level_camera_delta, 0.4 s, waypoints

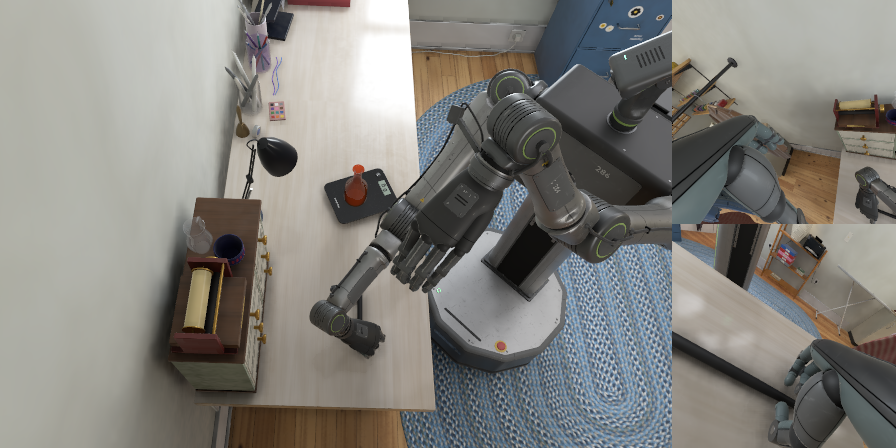R 124 1540 472, -7 100 1, 99 7 -10, 14, tips 20 33 128, 20 79 130, 7 52 89, -11 48 79, -25 46 71. L 177 771 397, 0 100 0, 72 0 69, 114, tips 18 13 147, 25 -124 148, 5 -124 149, -15 -125 145, -33 -123 122. Camera 1549, 3 87 49, 100 -3 0

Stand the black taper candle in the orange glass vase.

R500515501499500500501t500500500i500500500m500500500r500500500l500500500 L500500500500500500500
